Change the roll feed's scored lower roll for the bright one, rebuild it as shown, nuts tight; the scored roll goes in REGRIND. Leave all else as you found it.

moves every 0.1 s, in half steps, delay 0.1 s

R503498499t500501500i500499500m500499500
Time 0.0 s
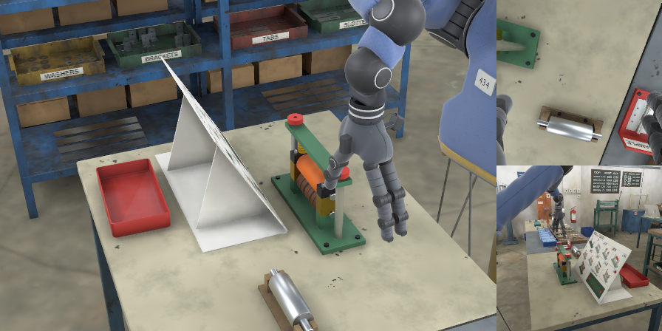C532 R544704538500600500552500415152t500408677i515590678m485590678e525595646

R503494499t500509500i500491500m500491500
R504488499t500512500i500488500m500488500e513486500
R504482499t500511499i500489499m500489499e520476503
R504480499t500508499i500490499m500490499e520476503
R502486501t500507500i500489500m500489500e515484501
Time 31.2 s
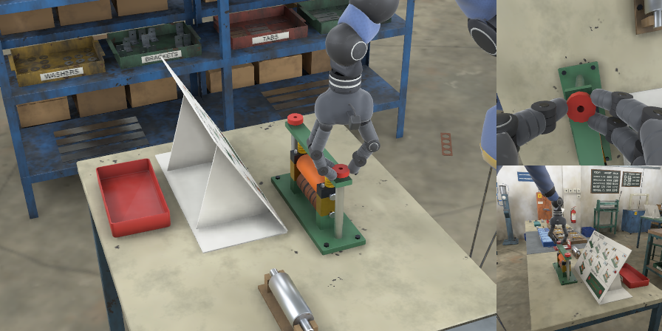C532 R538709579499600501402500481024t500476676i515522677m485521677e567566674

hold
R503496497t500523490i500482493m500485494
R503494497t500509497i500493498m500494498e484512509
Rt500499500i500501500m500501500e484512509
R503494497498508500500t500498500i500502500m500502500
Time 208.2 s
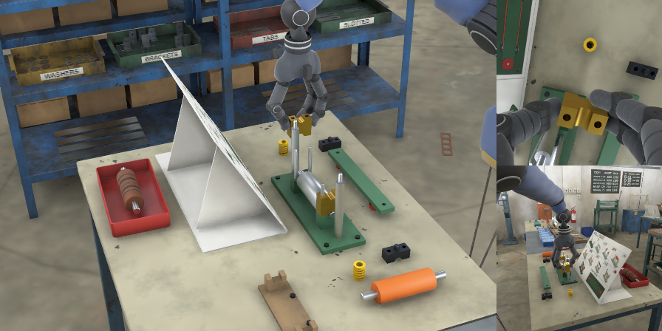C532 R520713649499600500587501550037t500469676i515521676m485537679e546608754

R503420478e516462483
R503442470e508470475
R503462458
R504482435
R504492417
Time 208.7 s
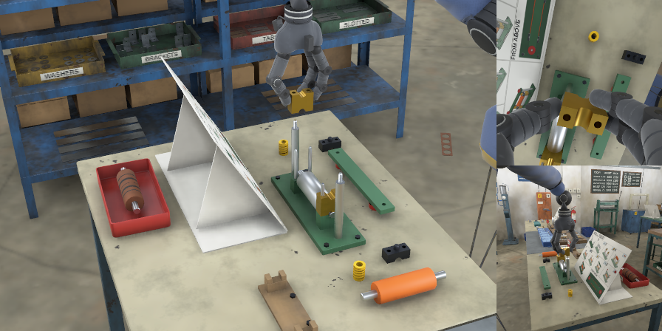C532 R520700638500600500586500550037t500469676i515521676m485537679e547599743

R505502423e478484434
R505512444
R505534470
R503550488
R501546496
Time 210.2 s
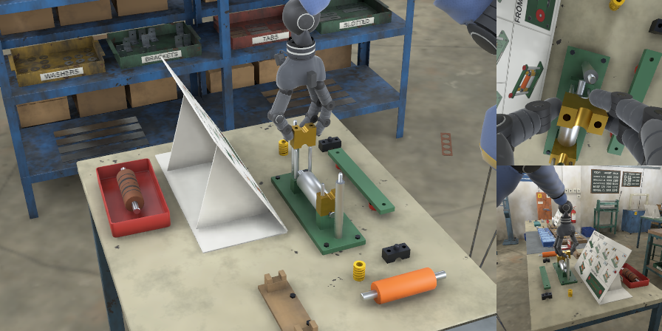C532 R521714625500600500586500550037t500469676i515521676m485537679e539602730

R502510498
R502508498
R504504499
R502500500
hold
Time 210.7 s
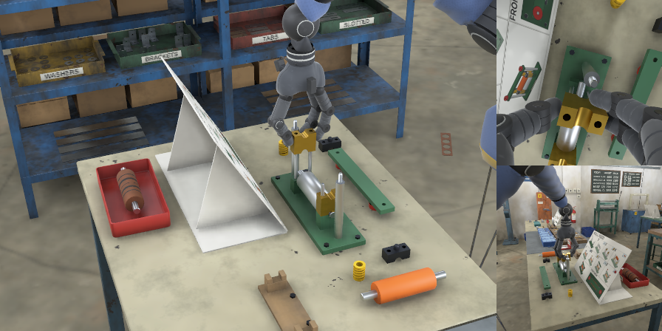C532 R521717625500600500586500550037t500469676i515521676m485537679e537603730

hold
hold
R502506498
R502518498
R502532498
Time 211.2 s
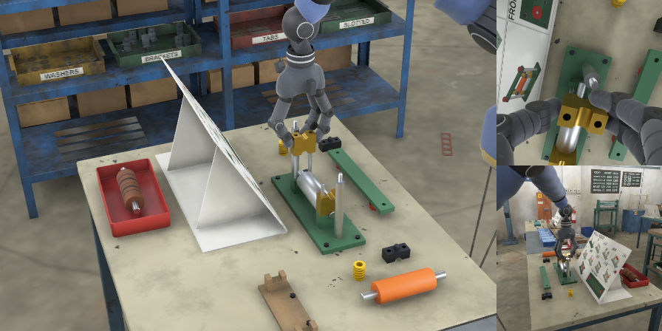C532 R521721625500600500586500551037t500469676i515521676m485537679e536605730

R502542498e485520495
R502548500e485522495
R502544500
R502536500
R502526500
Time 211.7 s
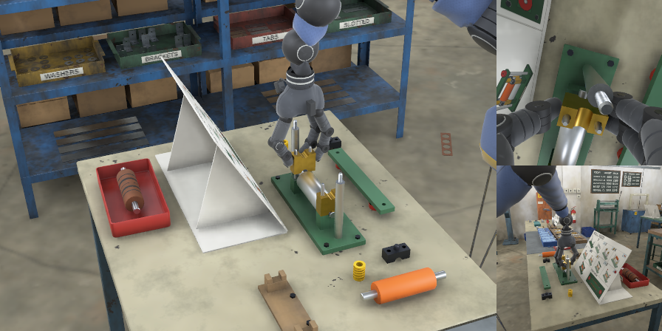C532 R521733625500600501586500551037t500469676i515521676m485537679e532610727

R502512500
hold
hold
hold
R502498498t500505499m500491498
Rt500500499m500499500
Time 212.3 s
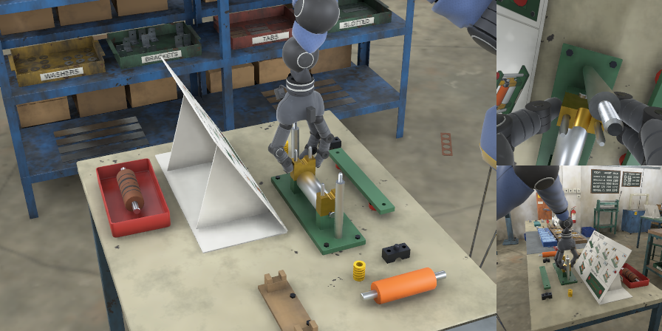C532 R521734625500600500586500551037t500469676i515521676m485537679e531611727

Rt500499500i500502500m500502500
Rt500498500i500503500m500503500
Rt500497500i500505500m500504500
Rt500492500i500513501m500507500
Rt500491500i500516502
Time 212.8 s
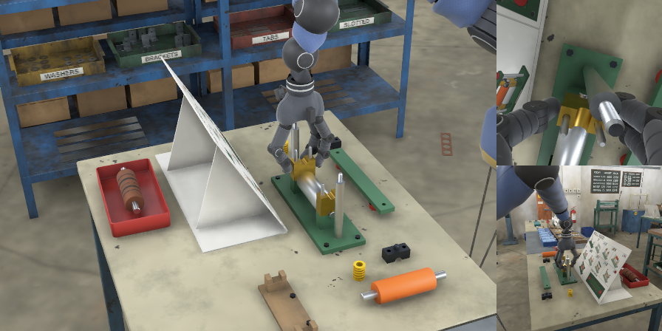C532 R521734625500600500586500550048t500464676i515527676m485542679e531611727

Ri500514501m500501499
Ri500508501m500498499
Ri500504501
hold
Rm500499500
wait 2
R502482500
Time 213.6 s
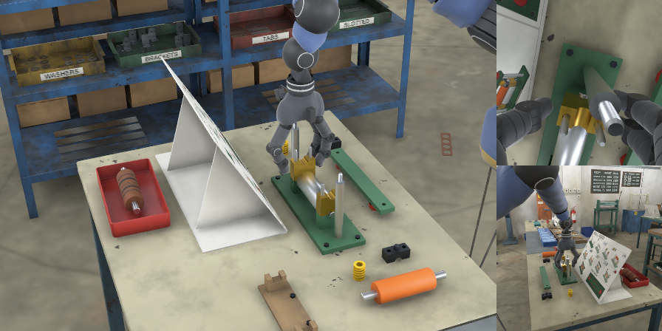C532 R521734625500600500586500550062t500458676i515541678m485542678e531611727

R502464500
R504438499e521472509
R504414499e530460511
R504398499e534458512
R502398498e533460509
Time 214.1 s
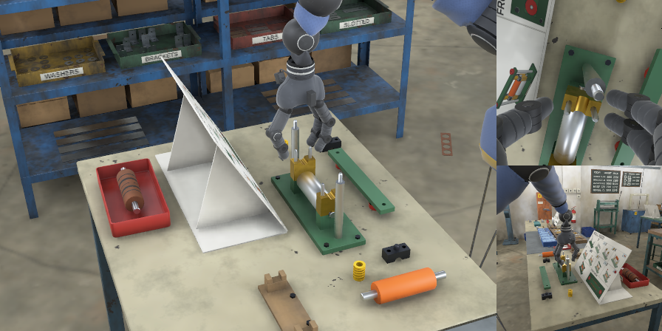C532 R521716625499600500586501550062t500458676i515541678m485542678e538603731

R503414497502502500500
R506436491502506500500
R517460471502516500500
R528474447500526500500
R536488430500534500500e491486441
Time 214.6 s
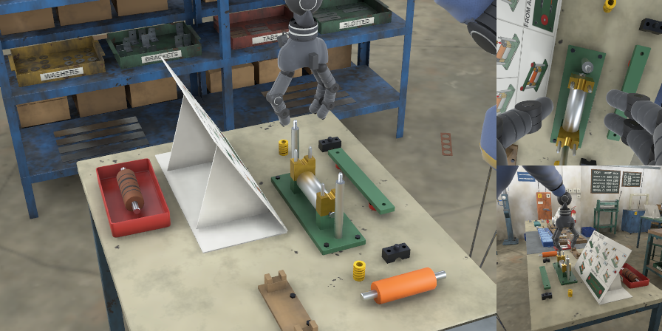C532 R524701619499600500592501540062t500457676i515541678m485542678e542595726

R539494425500536500500e490488436
R541498425500538500500e486494435
R541500427498538500500e486498435
R539502427498536500500e486500435
R539502425498536500500e486502433
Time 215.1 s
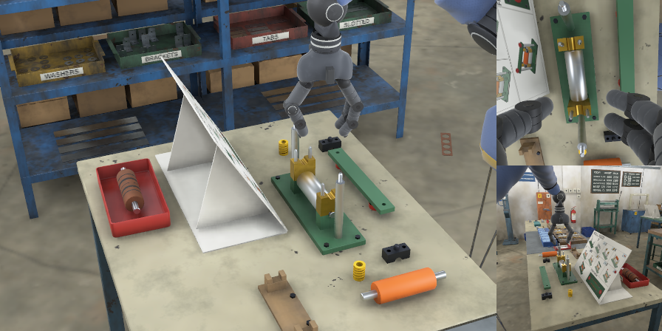C532 R534701598499600501600501505062t500457676i515541678m485542678e540592706

R542500423498536500500e489504432
R541500425498536500500e491504432
R541502425498538500500e491506430
R539502425498538500500e492508428
R539510427498536500500e492514428
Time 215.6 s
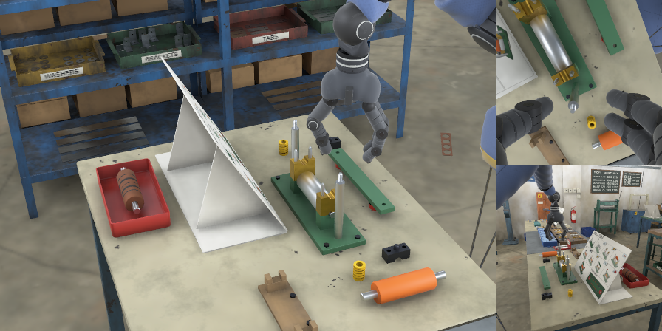C532 R545702577499600501595501469062t500457676i515541678m485542678e538591685

R539516427498536500500e492518428
R536524430498536500500e490522426
R536530432498536500500e490526428
R535540436498538500500
R534548440498538502500
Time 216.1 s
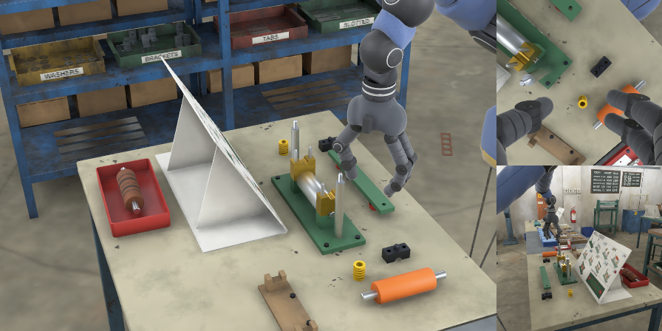C532 R554709560499600501581501441062t500457676i515541678m485542678e537597664

R532552442498536502500
R531554443498536500500
R529556445498536500500e490544434
R528556447498536500500e494544435
R527556451498536502500e493548439
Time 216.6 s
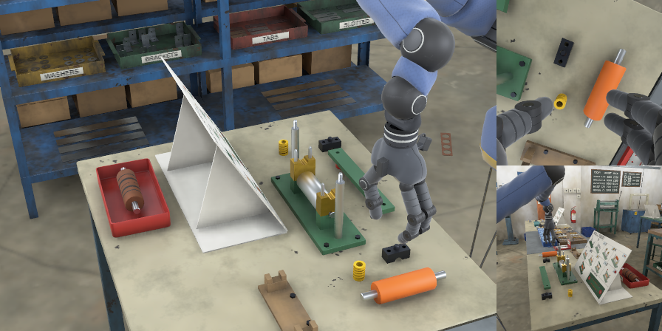C532 R563726543499600501552501415062t500457676i515541678m485542678e535608644

R526558457498534502500e492550445
R517546469498528500500
R510532484500518500500
R506514493
hold
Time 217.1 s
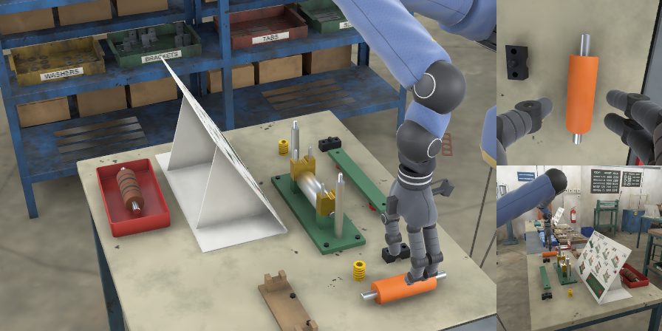C532 R566737536499600501533501405062t500457676i515541678m485542678e534617634

R502498500498500500500
R502498500
R502500500t500502500i500498500m500498500
R502512498t500503500i500497500
R502528498t500501500i500499500m500498500
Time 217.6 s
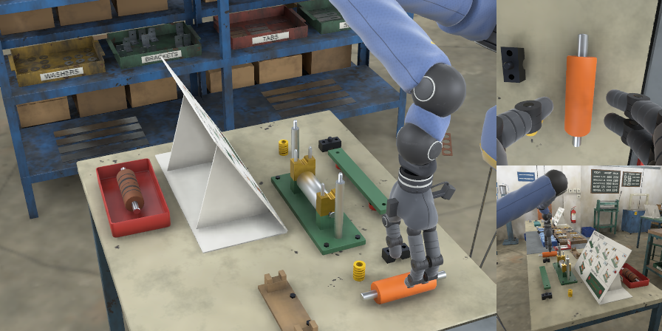C532 R566739536500600500532501405059t500459676i515540678m485541678e533618635

R500546498t500504500i500496500m500496500
R502556500t500499500i500500499m500499500e489536485
R502546500t500499500i500501500e492528488
R502528498i500502500
R502512500
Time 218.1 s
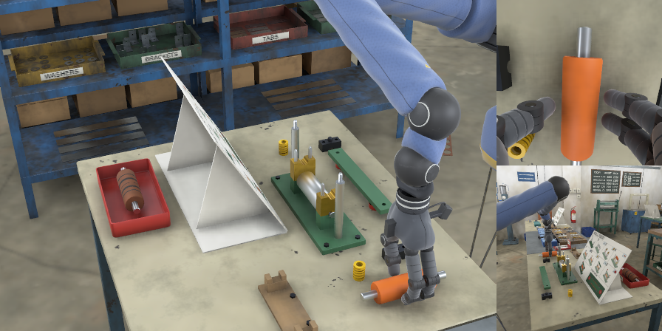C532 R566750536500600501533501405057t500459676i515539678m485539678e531625632

R502502500
hold
hold
Rt500508500i500492500m500492500
Rt500512500i500488500m500488500
Rt500512500i500488500m500488500
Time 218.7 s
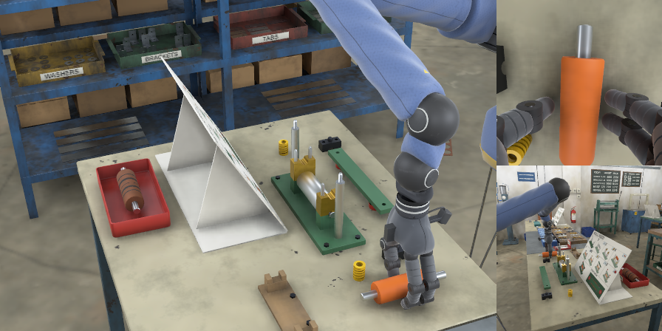C532 R566751536500600500533501405046t500465676i515534678m485533678e531625632

Rt500512500i500488500m500488500
Rt500504499i500497499m500497499
Rt500515494i500489496m500488496
Rt500526488i500480492m500480492
Rt500529488i500478492m500477492
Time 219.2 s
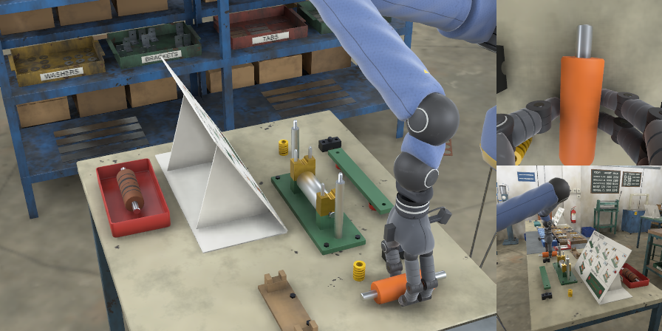C532 R566752536500600500533501405036t500470676i515529678m485529678e531626632

R502490498t500530488i500476492m500476492
R502476498
R501456504500494502500
R496438516500484502500
R490426528500474500500e507450543
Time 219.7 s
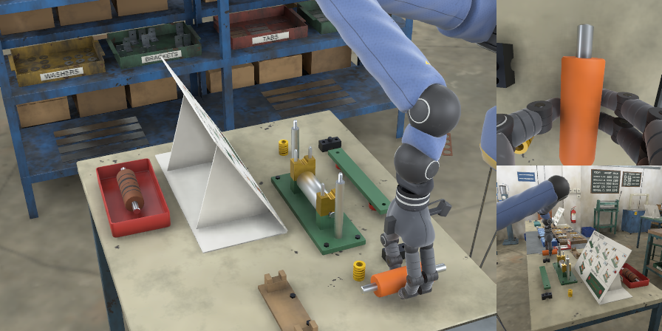C532 R565742538499600500540500408035t500471676i515529678m485529678e532620635

R481422539502468500500e508444555
R477424546502464500500e506448563
R476426550502464498500e505452567
R474426552502464498500e507452567
R474428552502464500500e509454568
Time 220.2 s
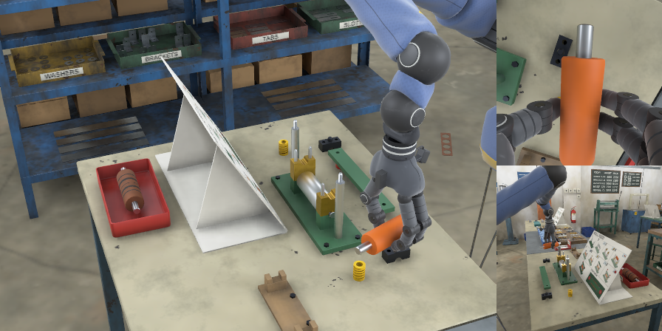C532 R558722552499600500569501427035t500471676i515529678m485529678e534606653

R476428552502462500500e512456566
R476428552502462500500e516456567
R474430554502464500500e516460567
R474434554502466500500e516466567
R474448552502468500500e513474562
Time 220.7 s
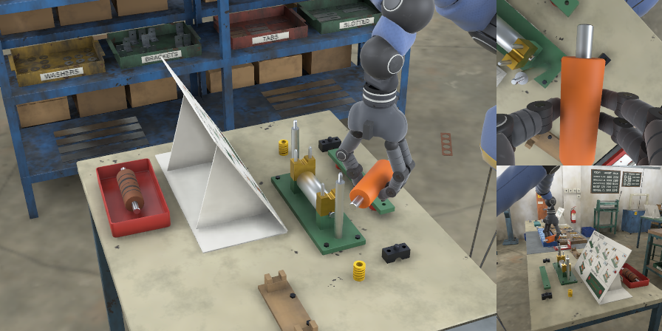C532 R551706565499600500588501452035t500471676i515529678m485529678e537594673

R474468550502472500500e508484555
R471484555502474500500e501492558
R467492566502468500500e499498567
R462496578502464500500e499502578
R462494580500464500500e500504580
